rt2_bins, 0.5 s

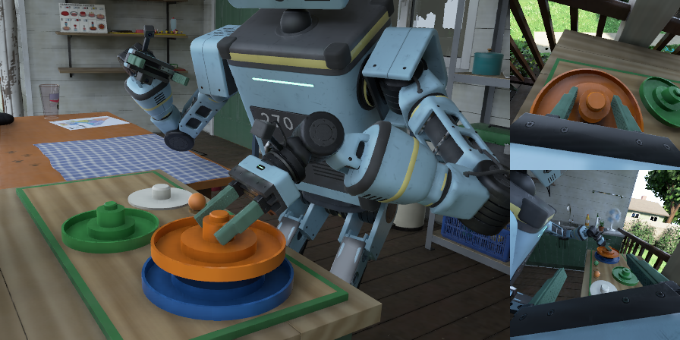R 293 -265 264, 33 94 -7, 89 -28 37, 110. L 618 220 100, 77 -30 -56, -36 -93 0, 62. Camera 1124 703 381, -75 -61 -27, -64 77 4

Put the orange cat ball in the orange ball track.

0 128 128 128 128 128 128 0 150 70 157 130 129 105 112
